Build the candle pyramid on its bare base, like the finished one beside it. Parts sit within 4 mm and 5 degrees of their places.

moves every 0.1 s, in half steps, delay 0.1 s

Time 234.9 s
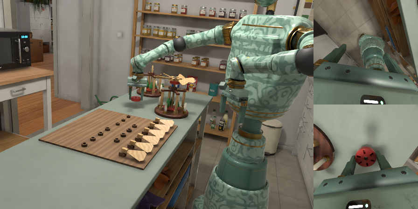C517 R480612618500600499400500491057e537528654 L585586506500600500462500592110e617514443

R503488505
R505476512500502500500
R507460531500506500500
R512446552500508500500
R517438570500510500500
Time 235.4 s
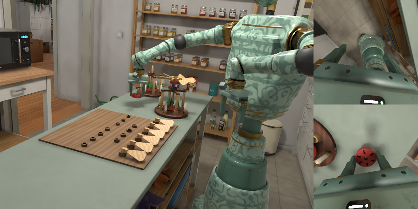C517 R481606622500600499400500494057e538525658 L585586506500600500462500592110e617514443

R521438582500512500500
R524440589501516498500
R525442591501516498500
R524444593500516500500
R524446595500518500500
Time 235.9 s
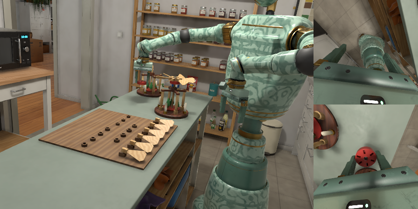C517 R486590644500600500400500505057e547516675 L585586506500600500462500592110e617514443

R524450595501520498500
R526452595501520498500
R525454597500520500500
R525456597500520500500
R525460599500518500500
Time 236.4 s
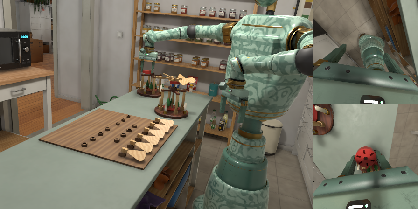C517 R492578669499600499403500523057e560509688 L585586506500600500462500592110e617514443

R523462599500518500500
R524468601501518498500
R522472601501516498500
R520480594502514501500
R518490579502512501500
